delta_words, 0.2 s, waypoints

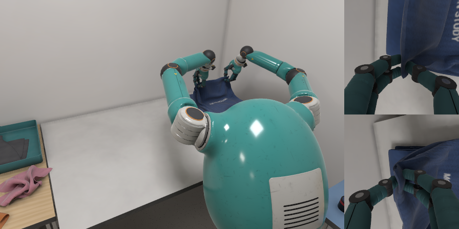R 358 531 1461, -27 83 49, 41 56 -72, 2, tips 0 -11 145, 12 8 145, -12 8 146. L 169 533 1358, -11 84 53, 46 52 -72, 1, tips 0 13 144, 12 -6 146, -12 -4 147. Base. Camera 1531, 1 48 88, 100 -3 0

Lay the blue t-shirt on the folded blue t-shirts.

R left 6 down 8 away 9 tipaway 1 close 2t500530481i500477488m500477488 L left 6 down 8 away 9 tipaway 1 close 1t500470483i500524486m500525485 B500500500
